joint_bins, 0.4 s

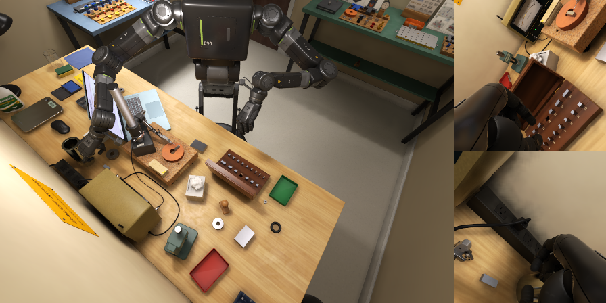R joints 38 56 -47 78 25 -72 56, 496 -531 861, -16 -22 -96, 79 -62 1, 11, tips 17 28 106, 18 65 108, 6 43 74, -10 40 66, -21 39 60. L joints 53 52 -66 130 40 -72 25, 400 142 972, 18 19 -97, -72 70 0, 6, tips 15 -32 124, 16 -62 126, 7 -44 74, -10 -40 66, -21 -40 59. Torso joints 369. Base. Camera 987 37 1712, -54 3 -84, -2 100 4

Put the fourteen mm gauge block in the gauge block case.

126 125 127 123 125 133 129 29 128 128 128 128 128 128 128 128 128 128 128 128 128 128 128 128 128 128 128 128 128 128 13 128 128 128 128 128 128 128 128 128 128 128 128 128 128 128 128 128 128 128
